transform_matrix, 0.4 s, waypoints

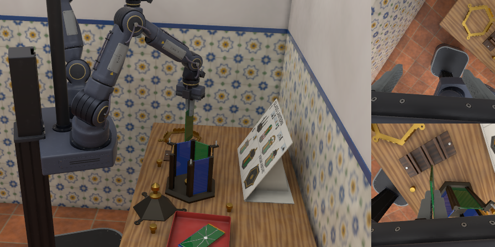R 472 -114 246, 0 0 -100, 72 -70 0, 3. L 341 350 471, 0 0 -100, 22 -98 0, 110. Camera -126 -1804 1040, 30 86 -43, 95 -31 4
right matrix: 0.695 0.719 0.002 0.472 0.719 -0.695 0.005 -0.114 0.005 -0.002 -1.000 0.246; gripper: 0.003
left matrix: 0.976 0.216 -0.003 0.341 0.216 -0.976 -0.003 0.350 -0.004 0.002 -1.000 0.471; gripper: 0.110

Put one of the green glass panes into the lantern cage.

right matrix: 0.965 0.264 0.001 0.440 0.264 -0.965 0.001 -0.186 0.001 -0.001 -1.000 0.305; gripper: 0.000
left matrix: 0.976 0.216 -0.003 0.341 0.216 -0.976 -0.002 0.350 -0.003 0.001 -1.000 0.471
